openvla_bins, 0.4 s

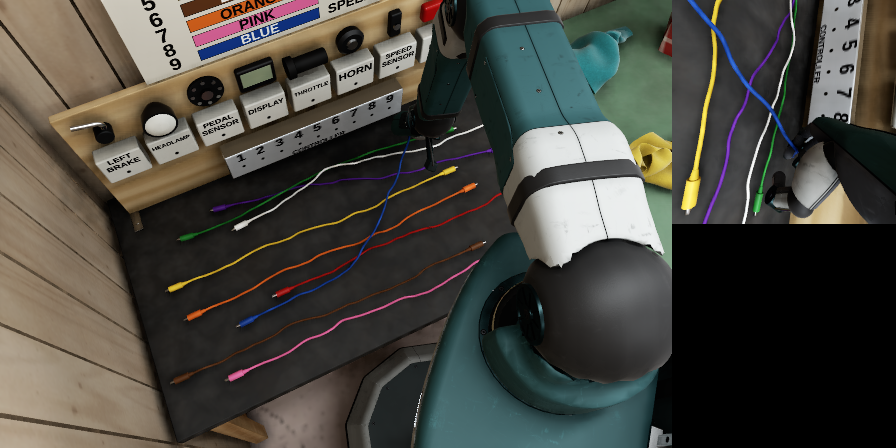R 196 -202 1136, 57 3 82, -79 -27 55, 12, tips 17 28 107, 17 67 108, 6 43 74. Base. Camera 990, -4 -44 -90

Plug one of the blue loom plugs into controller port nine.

125 127 137 147 116 175 34 128 128 128 128 128 128 128 128 128 128 128 128
